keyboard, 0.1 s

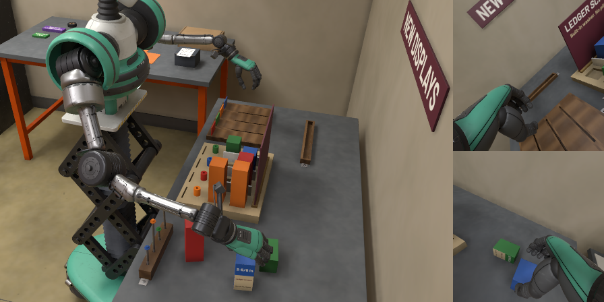R 100 890 853, 3 92 39, 100 0 -8, 69, tips 15 5 124, 21 89 126, 4 88 125, -13 89 122, -27 90 109. L 135 823 1711, 22 97 -10, -88 24 41, 28, tips 15 -25 124, 21 -68 125, 4 -68 125, -12 -69 122, -28 -71 110. Base. Camera 1804, 3 56 83, 100 -5 0

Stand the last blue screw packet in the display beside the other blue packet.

R> a1 f3 thumb 0 1 0 L> x1
